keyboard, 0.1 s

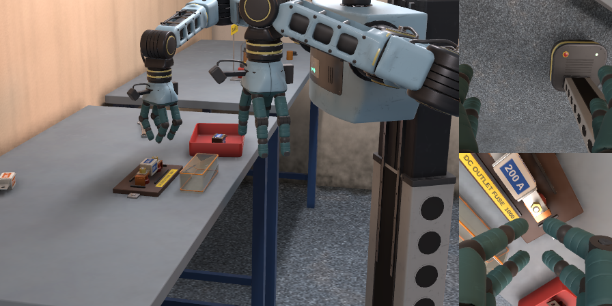R -167 514 1793, 0 100 0, -70 0 72, 12, tips 18 -14 131, 19 15 131, -19 15 131, -19 -14 131. L 57 360 1235, 0 100 0, -24 0 97, 112, tips 19 66 131, 19 -66 131, -19 -66 131, -19 66 131. Base. Camera 1466, 0 30 95, 100 0 0

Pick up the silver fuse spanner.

R> d1 L> d1 B 4 0 0.0
